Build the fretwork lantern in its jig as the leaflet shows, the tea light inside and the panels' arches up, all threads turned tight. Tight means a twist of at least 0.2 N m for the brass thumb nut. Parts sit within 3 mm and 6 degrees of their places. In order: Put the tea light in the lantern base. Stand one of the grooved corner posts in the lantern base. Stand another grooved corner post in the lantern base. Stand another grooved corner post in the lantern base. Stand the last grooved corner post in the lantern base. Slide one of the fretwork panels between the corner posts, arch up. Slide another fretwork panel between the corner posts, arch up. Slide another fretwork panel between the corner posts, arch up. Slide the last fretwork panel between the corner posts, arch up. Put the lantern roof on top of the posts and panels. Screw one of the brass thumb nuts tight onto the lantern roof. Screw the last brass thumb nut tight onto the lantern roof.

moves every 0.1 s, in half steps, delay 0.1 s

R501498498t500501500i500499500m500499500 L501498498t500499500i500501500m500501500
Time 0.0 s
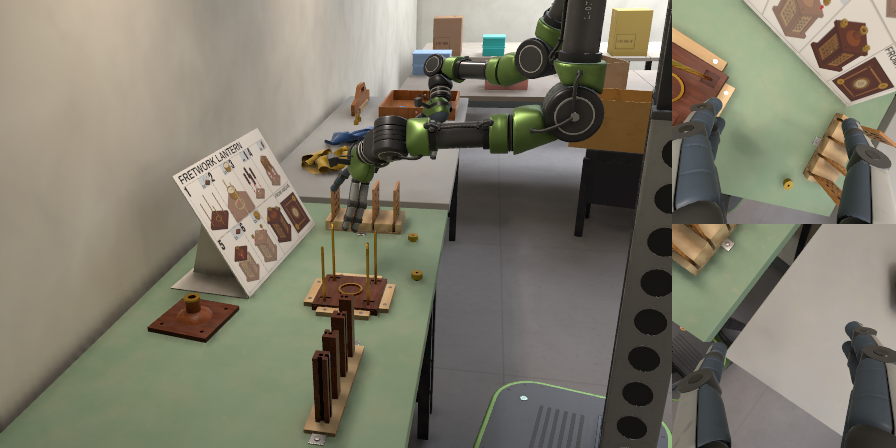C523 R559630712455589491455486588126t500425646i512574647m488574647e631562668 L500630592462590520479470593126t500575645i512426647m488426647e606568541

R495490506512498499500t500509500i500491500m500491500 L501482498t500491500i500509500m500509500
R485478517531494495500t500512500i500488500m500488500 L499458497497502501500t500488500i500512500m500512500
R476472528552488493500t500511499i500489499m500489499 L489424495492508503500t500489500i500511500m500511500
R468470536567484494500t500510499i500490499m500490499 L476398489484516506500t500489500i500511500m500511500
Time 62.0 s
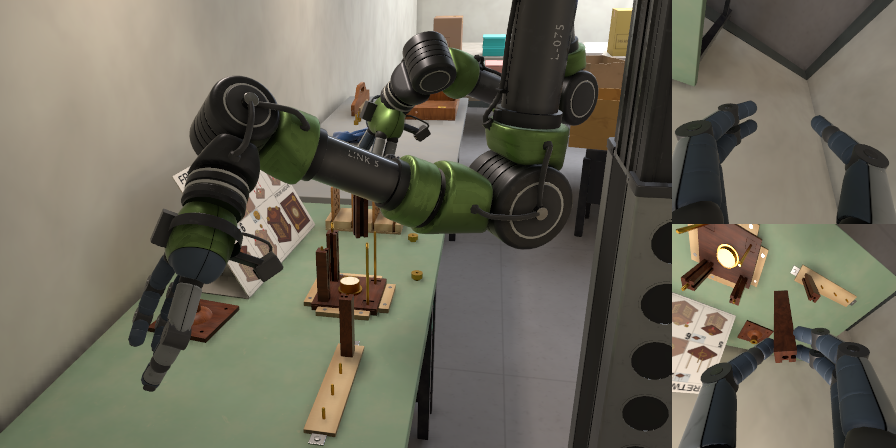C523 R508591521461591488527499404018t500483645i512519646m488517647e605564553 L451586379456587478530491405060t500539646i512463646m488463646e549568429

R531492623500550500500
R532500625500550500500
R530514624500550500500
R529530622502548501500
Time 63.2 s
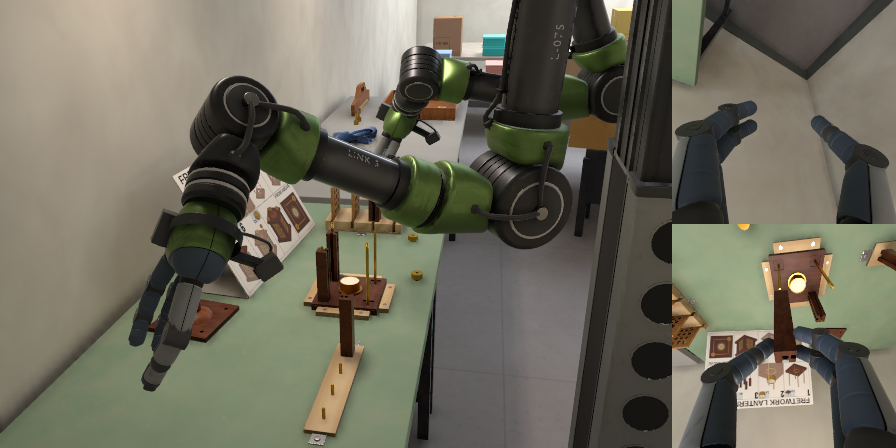C523 R516600559460591509476499403018t500483645i512519646m488517647e620559538 L451586379456587478530491405060t500539646i512463646m488463646e549568429

R501512503501494498500
R500526504499488497500
R500534504499488497500
R501536503498490499500
R501532503
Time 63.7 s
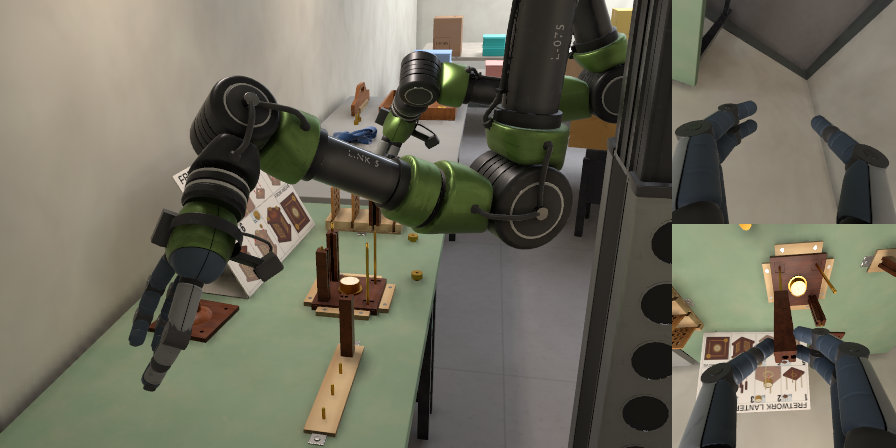C523 R516603559461592507481499402018t500483645i512519646m488517647e621559537 L451586379456587478530491405060t500539646i512463646m488463646e549568429

R502528501
R502518501
hold
hold
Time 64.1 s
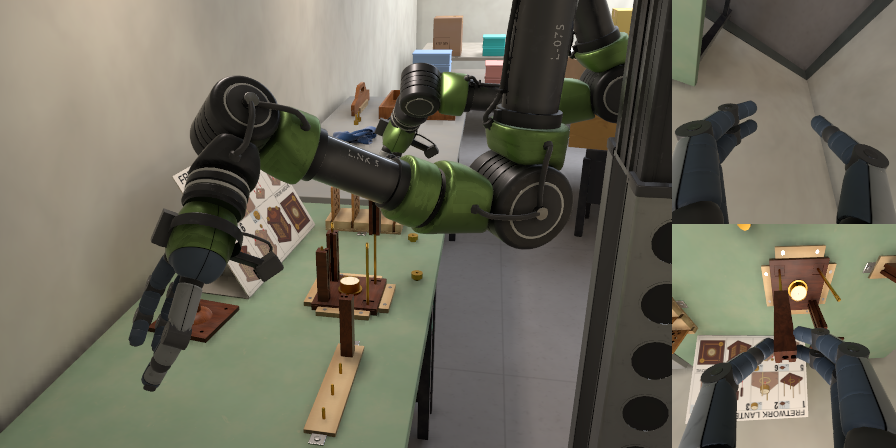C523 R516608559461592505483498401018t500483645i512519646m488517647e621559536 L451586379456587478530491405060t500539646i512463646m488463646e549568429

hold
hold
R502524501
R502548501
R504570502
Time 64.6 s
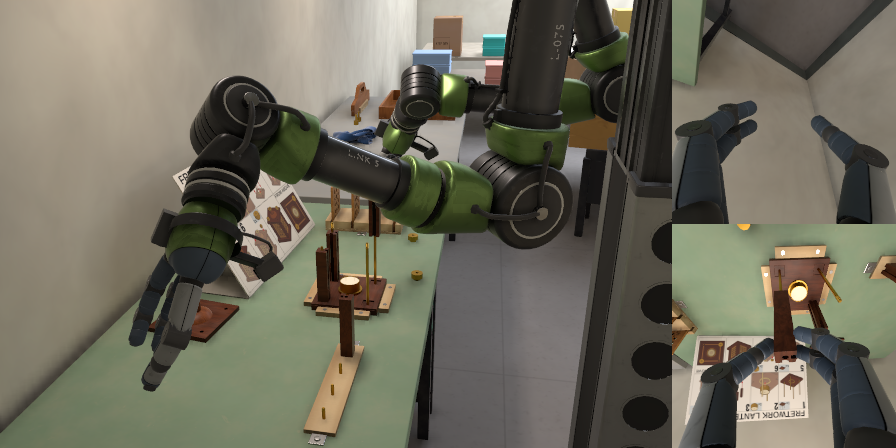C523 R516609559461592505483498401018t500483645i512519646m488517647e621559536 L451586379456587478530491405060t500539646i512463646m488463646e549568429

R502578501
R502582501
R502582501
R502580501
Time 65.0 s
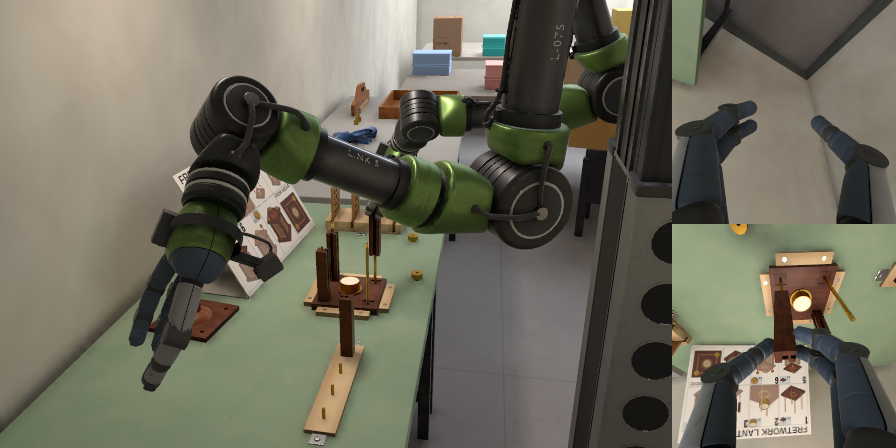C523 R516622559461592505483499401018t500483645i512519646m488517647e621559536 L451586379456587478530491405060t500539646i512463646m488463646e549568429

R504576502
R504564502
R504550500
R503530499
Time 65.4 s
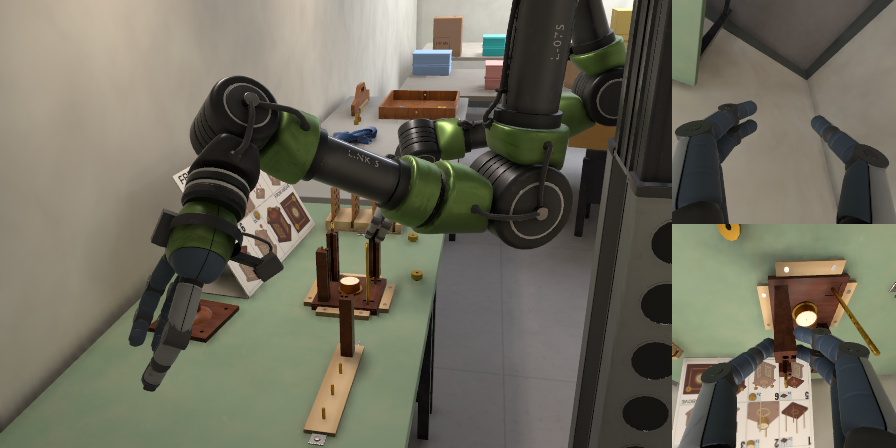C523 R516634560461592505483498401018t500483645i512519646m488517647e618560535 L451586379456587478530491405060t500539646i512463646m488463646e549568429

hold
hold
R502502501t500506498i500495498m500492497
hold
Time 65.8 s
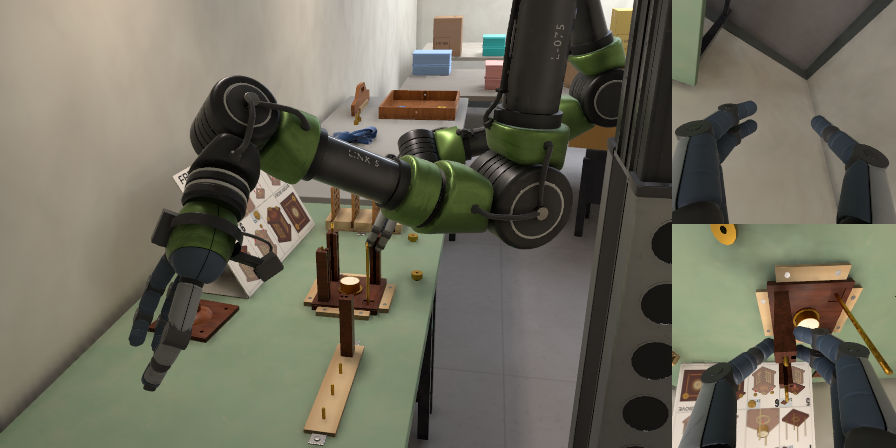C523 R516638559460592505483498401018t500483645i512519646m488517647e617560536 L451586379455587478530491405060t500539646i512463646m488463646e549568429

hold
R502500501t500503499i500498499m500496499 L507478514498506499500t500492500i500508501m500508501
Rt500501500i500500501m500500501 L514456531495514496500t500488500i500512501m500512501
R502496501t500499500i500502500m500502500 L528442562488530492500t500498500i500501500m500501500
R502490501t500497500i500503500m500503500 L544444591482546487500t500492498i500506498m500506498
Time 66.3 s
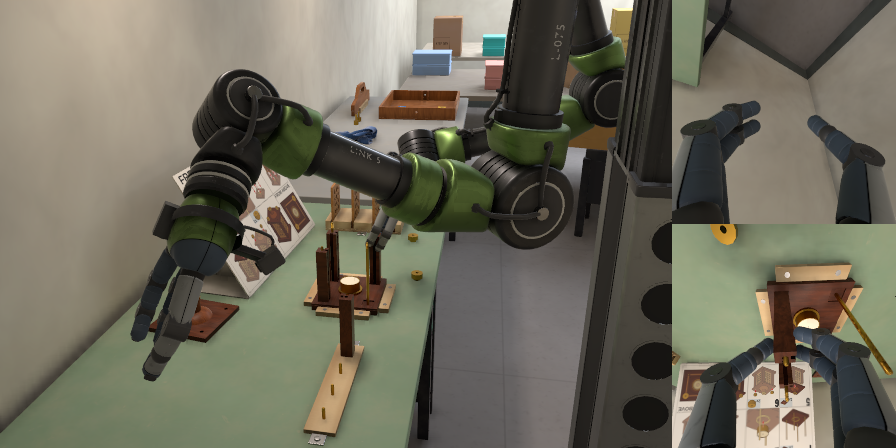C523 R516638559461592505483499401019t500482645i512519646m488517647e617560536 L452583381455587478527490404047t500533646i512468647m488468647e549568429

R502474501t500496500i500504500m500504500 L552460615477558487500t500496500i500504500m500504500
R502454501t500492500i500508500m500508500 L557476628477564487500t500493498i500506499m500506499
R503430499t500492500i500506500m500508499 L555496632480564491500t500486496i500512498m500512498
R503408499t500494500 L553514633483566494500t500498500i500502500m500502500
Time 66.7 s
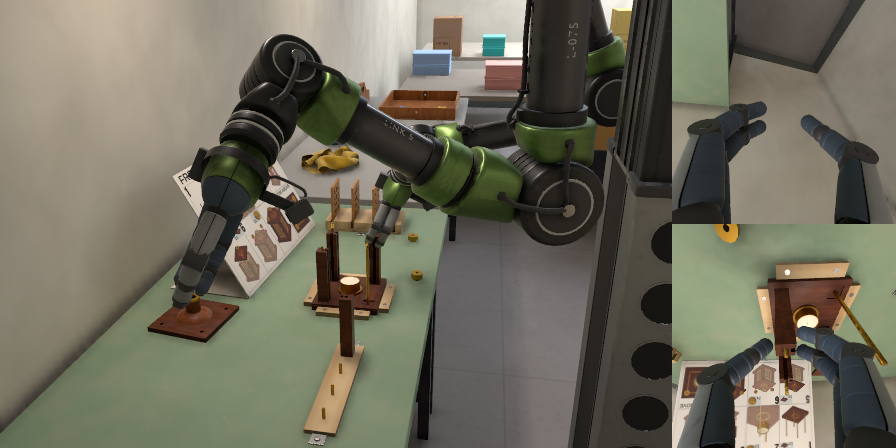C523 R516635560461592505483499401028t500478645i512524646m488522647e618560536 L459576397456588481498478402036t500527645i512474646m488474646e561568431

R503386499 L548530633484564497500t500504502i500498501m500498501
R504370502503502499500t500498500m500501500 L546542632486564498500
R502360505503504499500 L543550630489564499500
R505358509504506500500 L542558628492562498500
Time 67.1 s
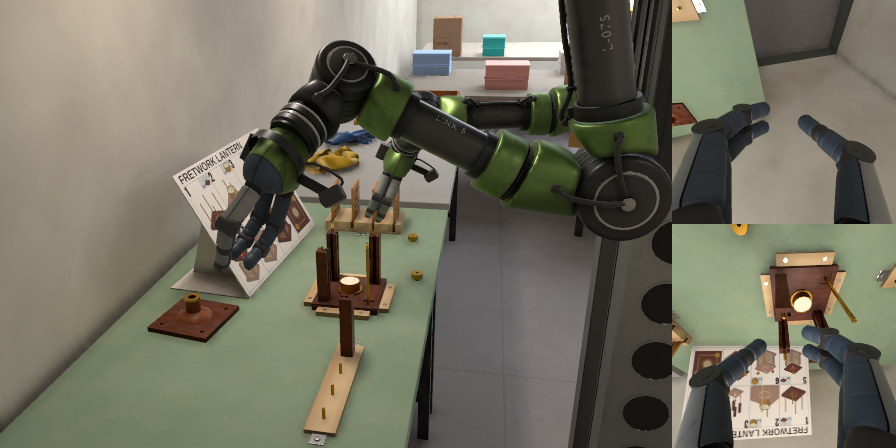C523 R517618560461592506483499401039t500472645i512528646m488528646e621559536 L467579419453588488464468412033t500525645i512476646m488476646e579565425

R507362519506512501500 L542562628495562497500
R512366532511520501500 L542564628496562498500
R509376555513530501500 L543566626500564496500
R506390576513536501500 L545566625503564495500
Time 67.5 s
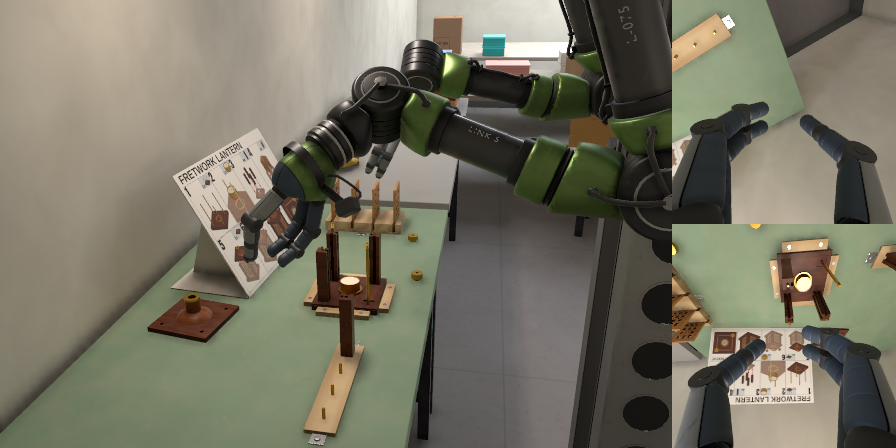C523 R518592564461591513475503403040t500471645i512528646m488528646e618560535 L475590443452588502433465435034t500526645i512475646m488475646e587560409

R498408598510540502500 L549566622507566490500
R491424613505540503500 L551564621509568486500
R492444626505540504500 L554564620511570481500
R497462633504540506500 L557562619514570475500
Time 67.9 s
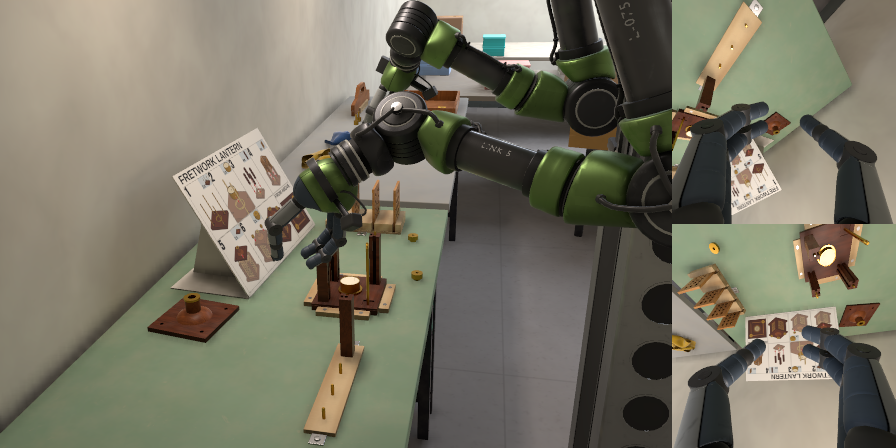C523 R518578577463590524458507410040t500471645i512528646m488528646e608564531 L482599461459589518414469459034t500527645i512475646m488475646e586558403

R511482638506538505500 L559564618514572469500
R520500637508536506500 L559566614514572465500
R528528628509530504500 L555574605512566466500
R532550612508526502500 L548584591510558469500
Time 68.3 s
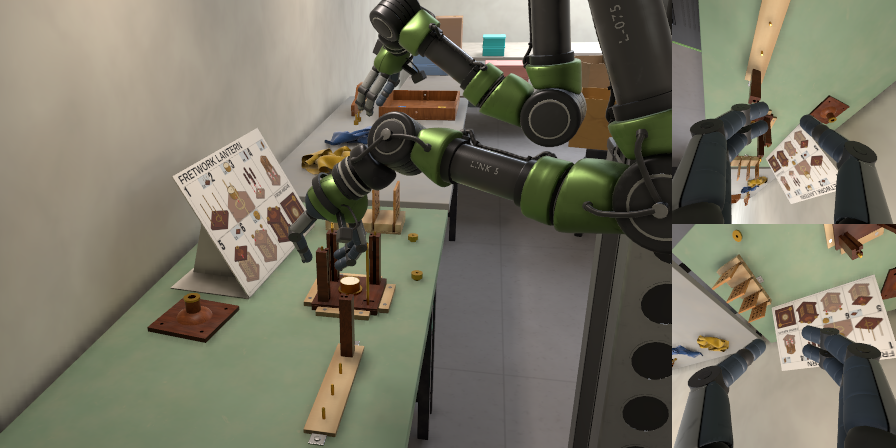C523 R518574599467588533439507421040t500471645i512528646m488528646e592567530 L492610480484592535401485495034t500527645i512475646m488475646e582560404

R525564578506518501500 L535586567508540477500
R516564545504512500500 L521578541505524485500
R509548518 L511552519503512493500
hold
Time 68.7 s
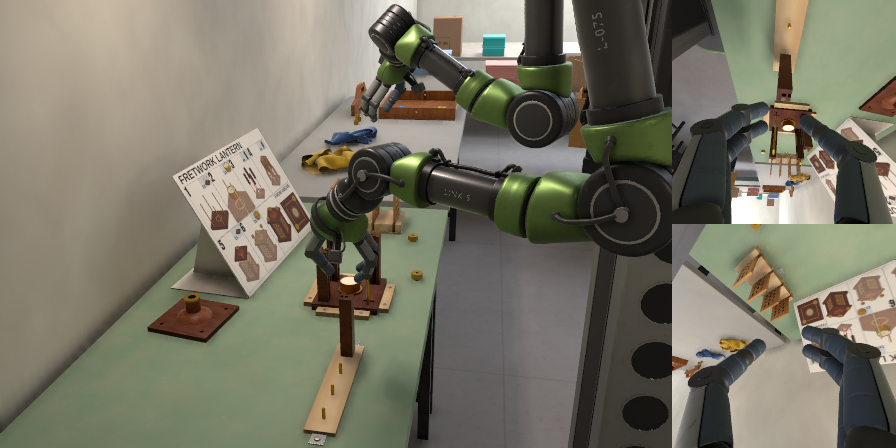C523 R522582615471587540430509429040t500471645i512528646m488528646e589568530 L499623493507592539402499521034t500527645i512475646m488475646e576563410

L502508501
R503502499502500501500
hold
hold
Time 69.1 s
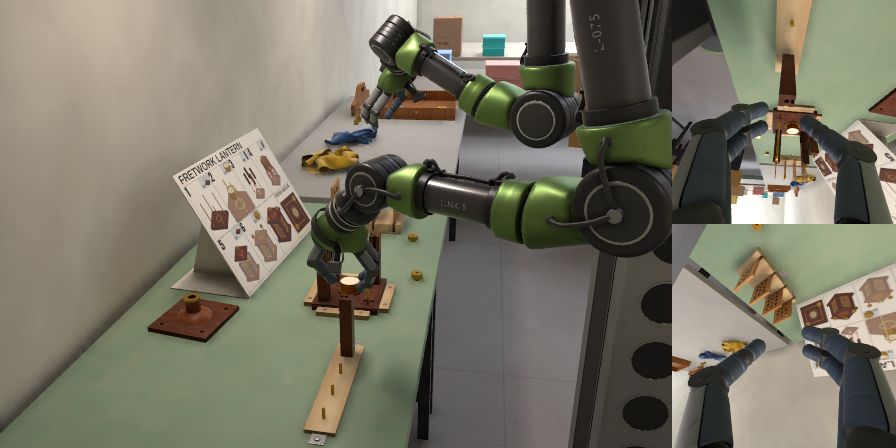C523 R523586615471587541429509430040t500471645i512528646m488528646e590567529 L499626493509591540403500524034t500527645i512475646m488475646e575564411

hold
hold
hold
L500500500
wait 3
L500514500
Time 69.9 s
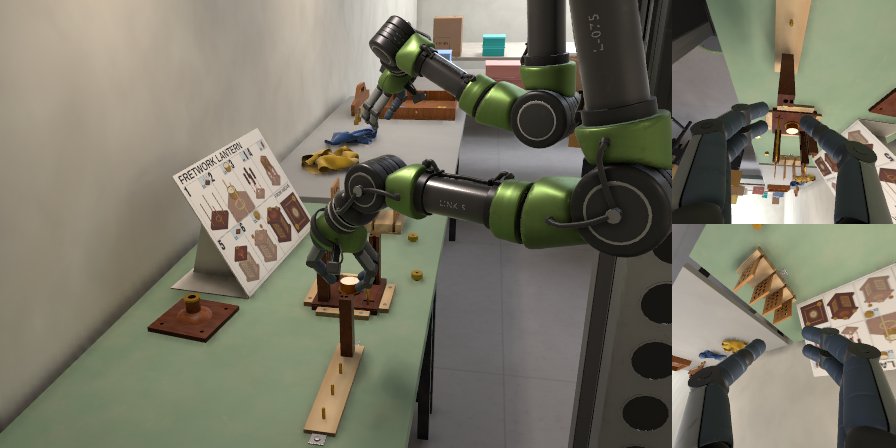C523 R523586615471586541429510430040t500471645i512528646m488528646e590567529 L499627494509591540403500523034t500527645i512475646m488475646e575564411

L500530500
L500544500
L502548501498500499500
L502546501
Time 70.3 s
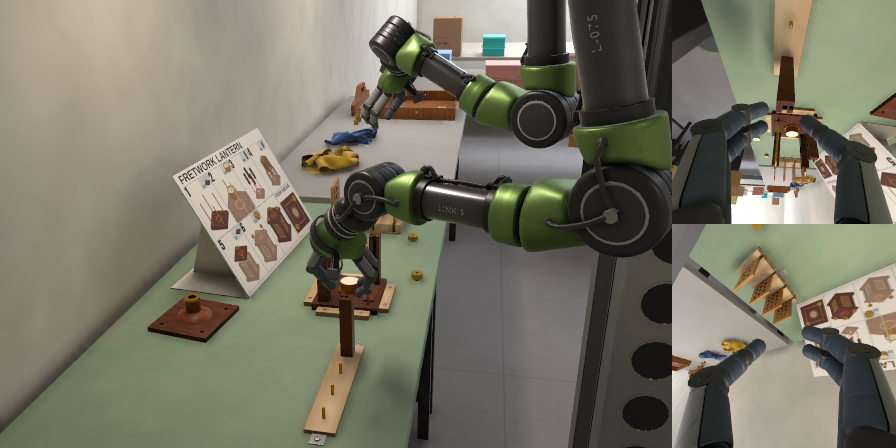C523 R523586615471586541429510430040t500471645i512528646m488528646e590567529 L499630494509591540403500524034t500527645i512475646m488475646e575564412

L502540501
L501528498
hold
hold
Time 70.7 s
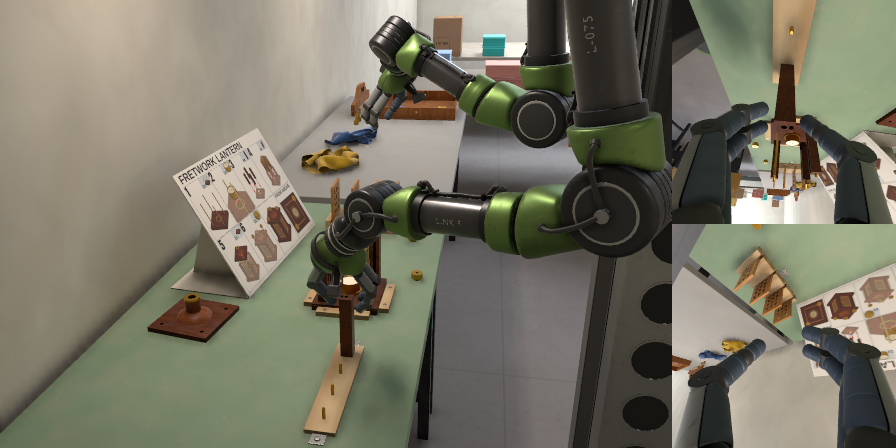C523 R523586615471586541429510430040t500471645i512528646m488528646e590567529 L499638494510591539403500524034t500527645i512475646m488475646e573565413

hold
hold
L502500501502498501500t500492500i500505500m500505500
Lt500490500
Lt500495500i500505500m500505500
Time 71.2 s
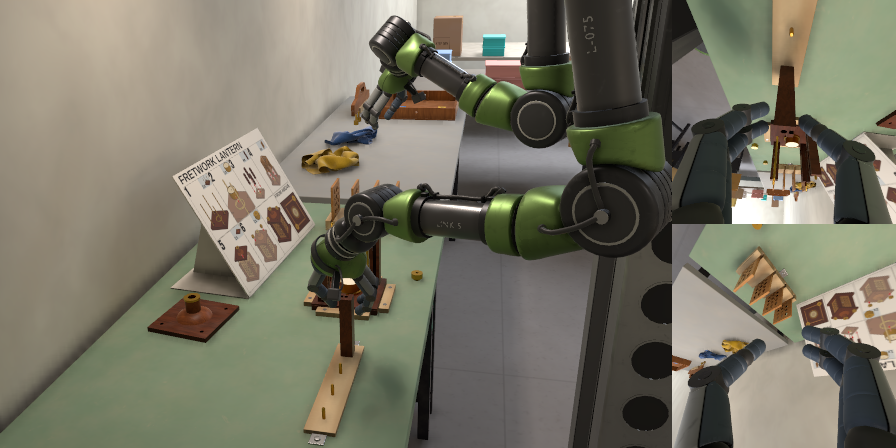C523 R523586615471586541429510430040t500471645i512528646m488528646e590567529 L499638494510591540403500523028t500523646i512477646m488477646e573565413

Lt500496500i500505500m500505500
Li500505500m500505500
Li500501500m500501500
Lt500495498i500502499m500502499
L501498498t500492497i500504498m500504498
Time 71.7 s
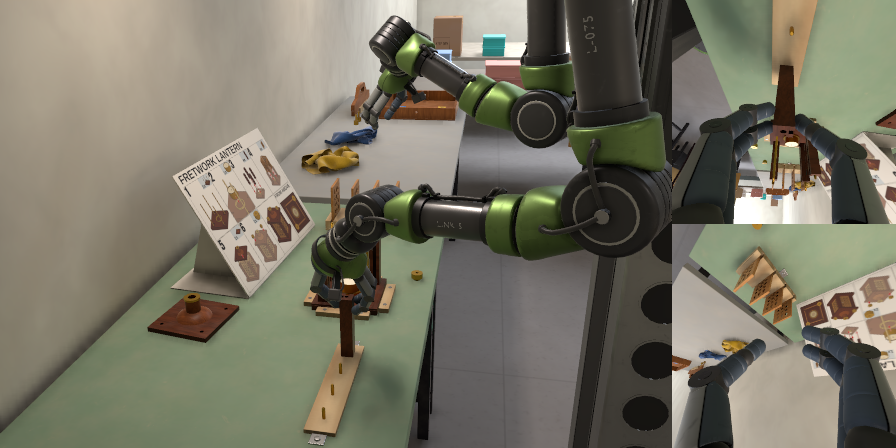C523 R523586615471586541429510430040t500471645i512528646m488528646e590567529 L499638494509591540403500523019t500518646i512482647m488482647e573565413

L501482498i500505498
L500462500i500506498m500506498
L502442501t500493498
L501428503
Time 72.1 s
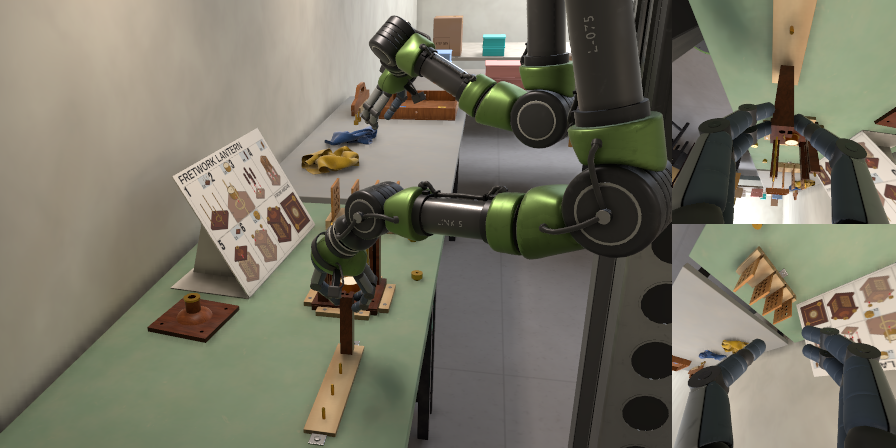C523 R523586615471586541429510430040t500471645i512528646m488528646e590567529 L499636494509591540403500523018t500516645i512482646m488482646e574564412

L503410512
L505394522
L508382535
L507378545
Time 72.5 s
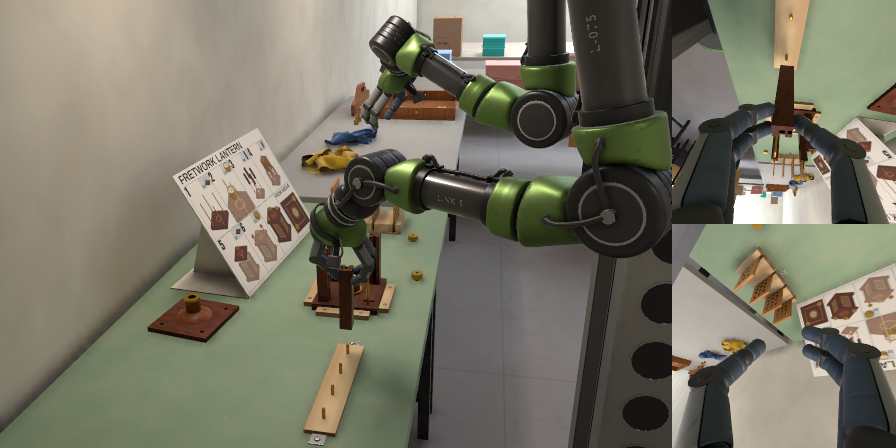C523 R523586615471586541429510430040t500471645i512528646m488528646e590567529 L499622496509591540403500523017t500516645i512482646m488482646e574564411

L509380557501498498500
L511384567
L518396579
L524410591499500497500
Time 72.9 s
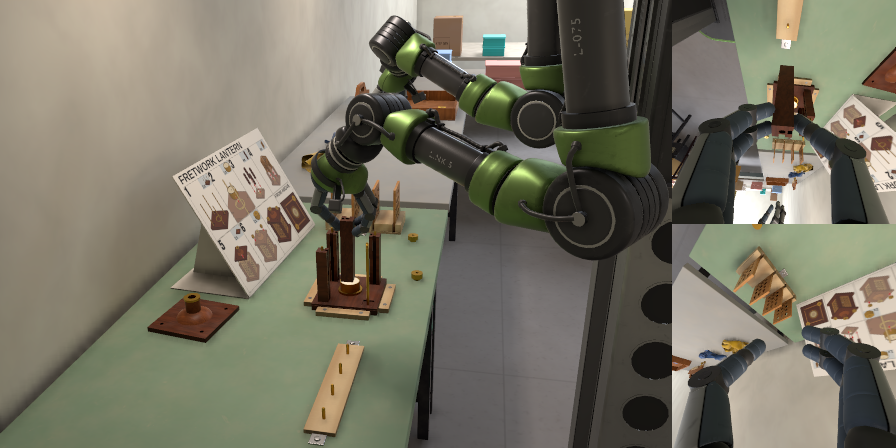C523 R523586615471586541429510430040t500471645i512528646m488528646e590567529 L500601506509591540402500522017t500516645i512482646m488482646e565566415

L530432605
L535454614501502498500
L539486615
L539512606500502500500
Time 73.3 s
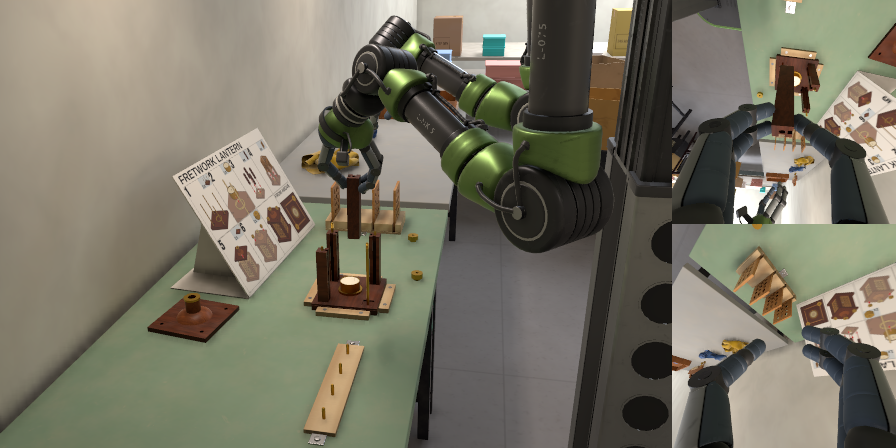C523 R523586615471586541429510430040t500471645i512528646m488528646e590567529 L504591520510591540402501522017t500516645i512482646m488482646e557568424

L532534579500502500500
L520542547
L511534519
hold
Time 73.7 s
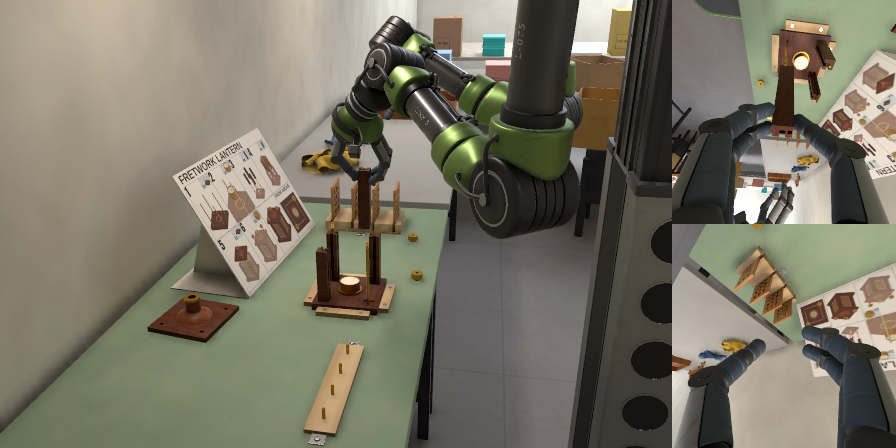C523 R523586616471586541429509430040t500471645i512528646m488528646e590567529 L509594535510591539403501523017t500516645i512482646m488482646e552568433

L503506499
hold
hold
hold
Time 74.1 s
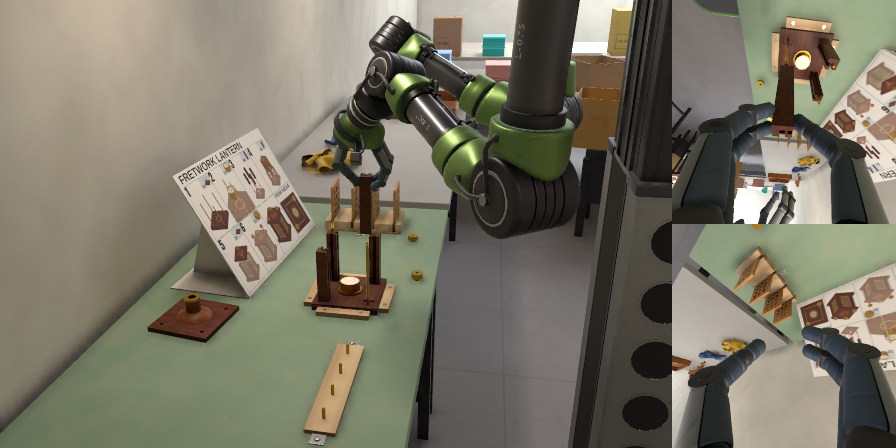C523 R523586615471586541429510430040t500471645i512528646m488528646e590567529 L510597536511591540403501523017t500516645i512482646m488482646e552568433

L503512499500502500500
L504524500
L504534500
L503534499500502500500
L503530499
